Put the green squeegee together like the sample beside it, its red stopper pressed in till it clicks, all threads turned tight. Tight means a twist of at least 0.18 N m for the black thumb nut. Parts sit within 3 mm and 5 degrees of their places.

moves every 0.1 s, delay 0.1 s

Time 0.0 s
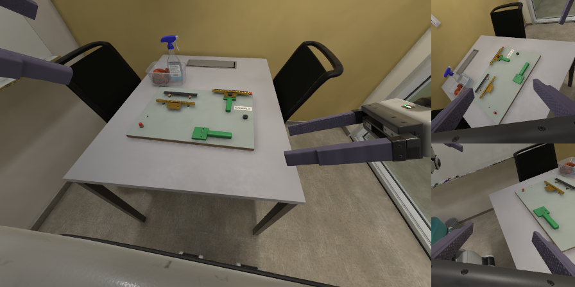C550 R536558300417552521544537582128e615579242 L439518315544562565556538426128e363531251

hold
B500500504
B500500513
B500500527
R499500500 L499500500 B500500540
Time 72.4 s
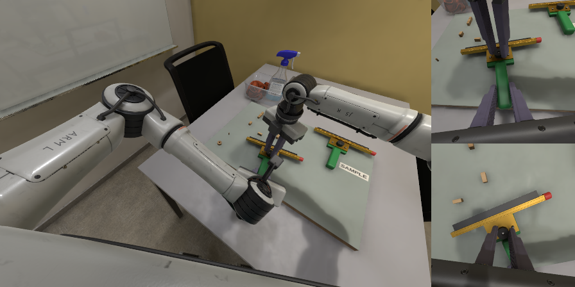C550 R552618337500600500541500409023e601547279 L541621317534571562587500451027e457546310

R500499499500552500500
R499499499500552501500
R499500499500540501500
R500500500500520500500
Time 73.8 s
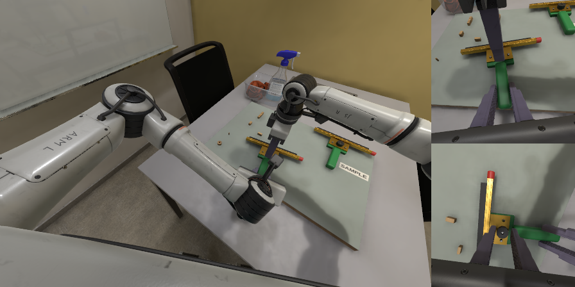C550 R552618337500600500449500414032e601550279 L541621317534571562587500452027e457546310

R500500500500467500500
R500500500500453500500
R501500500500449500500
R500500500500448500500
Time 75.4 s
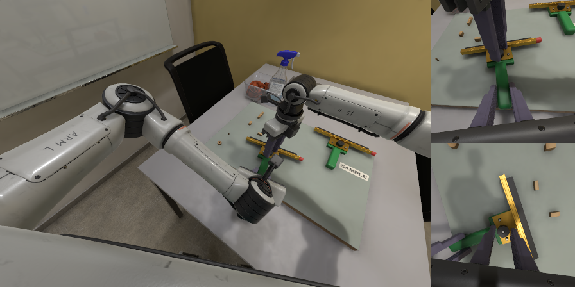C550 R552618337500600500578500562032e601545280 L541622317534571562587500452027e457546310

R500500500500448500500
R500499500500448500500
R500500500500448500500
R500500500500448500500
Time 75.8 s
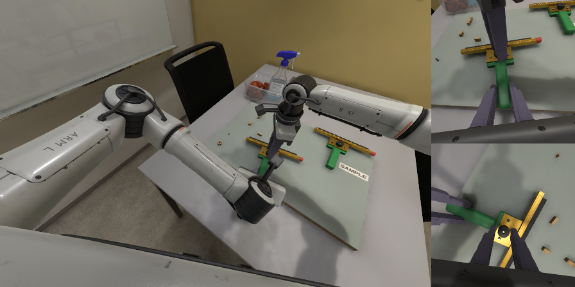C550 R552618337500600501512499599032e601544280 L541622317534571562587500451027e457547310

R500500500500448500500
R500500500500448500500
R500500500500448500500
R500500500500448499500
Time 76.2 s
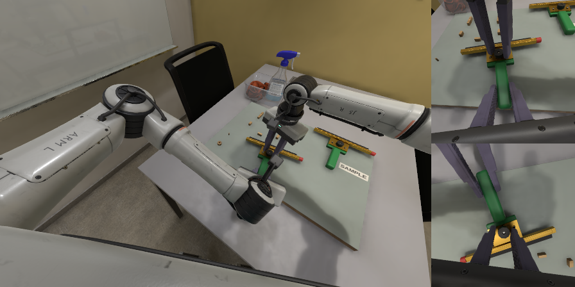C550 R552619337500600501438499579032e602543280 L541622317534571562587500451027e457547310

R500500500500448499500
R499500500500448500500
R500500500499448500500
R500500500500459500500
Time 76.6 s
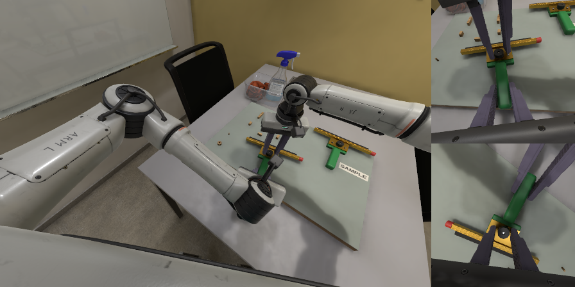C550 R552619337500600501401500512032e602543280 L541622317534571562587500451027e457547310

R500500500500480500500
hold
hold
R499500500500500500468
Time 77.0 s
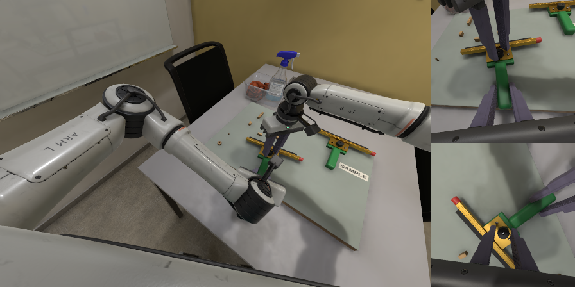C550 R552619337500600500403500475032e601542280 L541622317534571562587500451027e457547310

hold
hold
hold
hold
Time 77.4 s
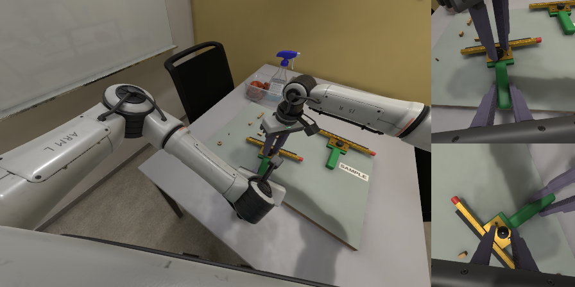C550 R552619337500600500403500475024e601542280 L541622317534571562587500451027e457547310

hold
R500500500500512500500
R500500500500533500500
R500500500500547500500
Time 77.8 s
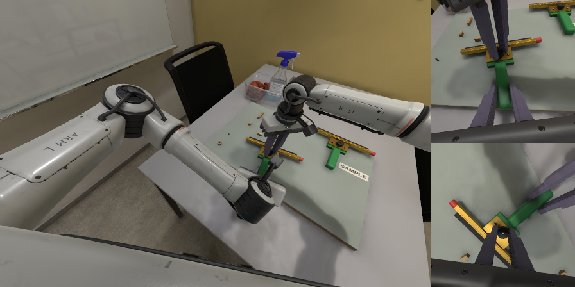C550 R552619337500600500401500488023e601542280 L541622317534571562587500451027e457547310

R501500500500551500500
R501500500500552500500
R501500500500553500500e500497501
R501500500500553500500
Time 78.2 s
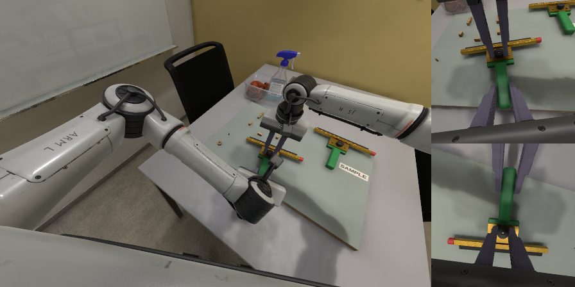C550 R552619337500600500421499561023e601543280 L541622317534571562587500451027e457546310

R501500500500552500500
R501500500500552500500
R500500500500552500500
R500500500500552500500
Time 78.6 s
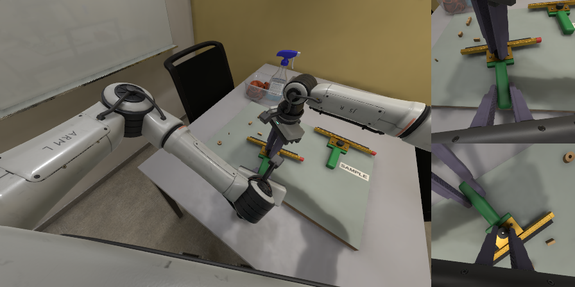C550 R552618337500600500487500599023e601542280 L541621317535571561587500451027e457546310

R500500500500552500500
R501500499500552500500
R501500499500553500500
R500500499500553500500
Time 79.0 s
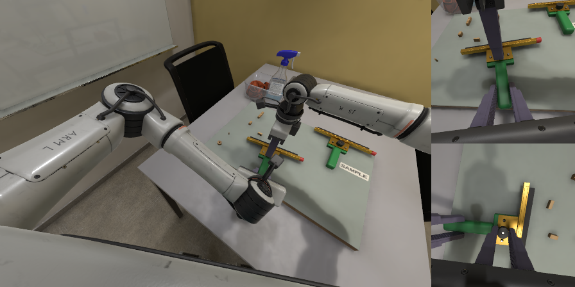C550 R552618337500600500561500580023e601543280 L541621317535571561587500451027e457546310

R500500500500552500500
R500499500500552500500
R500499499500552500500
R500500499500552500500
